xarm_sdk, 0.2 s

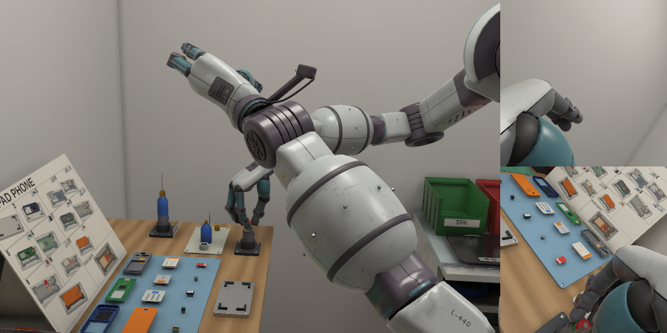R 631 -280 86, -1 0 -100, 87 50 -1, 7, tips 21 44 153, 34 70 155, 9 73 154. L 633 106 516, 16 -99 0, -89 -14 -43, 119, tips 21 14 152, 30 -130 154, 6 -130 154. Base. Camera 423 1155 630, 14 -95 -27, -99 -15 2
right.set_servo_cartesian([630.9, -279.8, 86.3, -179.7, -0.1, 119.8])
right.set_gripper_position(49)
right.move_thumb(21.3, 44.0, 153.2)
right.move_index(33.8, 69.7, 154.9)
right.move_middle(8.6, 72.7, 153.8)
left.set_servo_cartesian([633.0, 106.2, 515.7, -89.7, -64.8, -171.2])
left.set_gripper_position(850)
left.move_thumb(21.4, 13.5, 151.9)
left.move_index(29.9, -129.6, 153.6)
left.move_middle(5.8, -130.1, 154.5)
base.move(0.0, 0.0, 0.0)

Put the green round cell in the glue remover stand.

right.set_servo_cartesian([629.9, -279.9, 84.2, -179.7, 0.0, 119.9])
right.set_gripper_position(0)
right.move_thumb(22.2, 54.0, 150.2)
right.move_index(33.0, 63.9, 152.9)
right.move_middle(8.1, 68.0, 152.0)
left.set_servo_cartesian([632.8, 106.0, 515.9, -89.6, -64.8, -171.2])
base.move(-0.2, -0.2, 0.0)
